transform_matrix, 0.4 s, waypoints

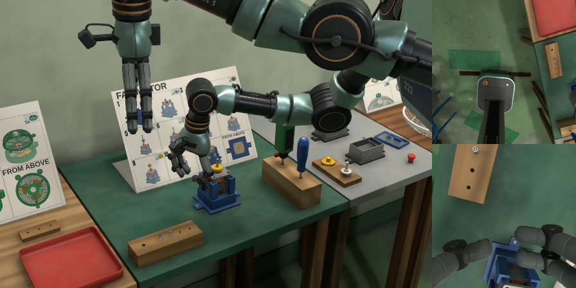R 491 -369 151, 13 -4 -99, 66 -74 11, 19, tips 0 -19 129, 12 17 131, -12 17 130. L 619 -4 545, 2 -2 -100, 5 -100 2, 126, tips 0 75 145, 12 -74 147, -12 -74 147. Base. Camera 630 883 964, -14 -86 -49, -99 16 1
right matrix: 0.742 0.658 0.126 0.491 0.667 -0.744 -0.041 -0.369 0.067 0.114 -0.991 0.151; gripper: 0.019; thumb: 0.000 -0.019 0.129; index: 0.012 0.017 0.131; middle: -0.012 0.017 0.130
left matrix: 0.999 0.047 0.018 0.619 0.048 -0.999 -0.024 -0.004 0.017 0.025 -1.000 0.545; gripper: 0.126; thumb: 0.000 0.075 0.145; index: 0.012 -0.074 0.147; middle: -0.012 -0.074 0.147
base: 0.000 0.000 0.000

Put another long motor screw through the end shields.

right matrix: 0.626 0.780 0.002 0.548 0.780 -0.626 -0.010 -0.288 -0.006 0.008 -1.000 0.087
left matrix: 0.999 0.045 0.019 0.618 0.045 -0.999 -0.023 -0.005 0.018 0.023 -1.000 0.544
